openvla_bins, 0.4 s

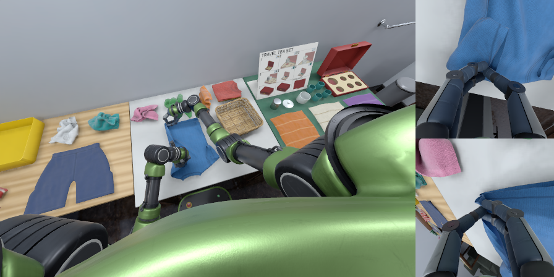R -250 -98 904, -54 50 68, 83 21 51, 0, tips 0 -5 144, 12 3 147, -12 1 146. L -133 129 762, 0 44 90, 89 -42 20, 0, tips 0 5 146, 12 -3 147, -12 -5 147. Base. Camera 1602, 0 -44 -90

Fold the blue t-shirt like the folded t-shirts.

134 128 133 122 107 136 0 128 128 128 128 128 128 128 128 128 148 129 142 128 125 124 0 128 128 128 128 128 128 128 128 128 128 128 128
